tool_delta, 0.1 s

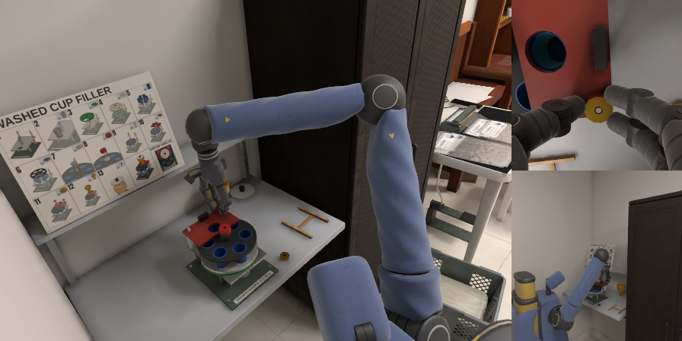R -183 666 851, 1 100 0, -58 0 82, 20, tips 0 -23 177, 15 17 177, -15 21 179. Base. Camera 838, -5 54 84, 100 10 0

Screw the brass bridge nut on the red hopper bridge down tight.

R499500494500500484507t500496500i500507500m500504500
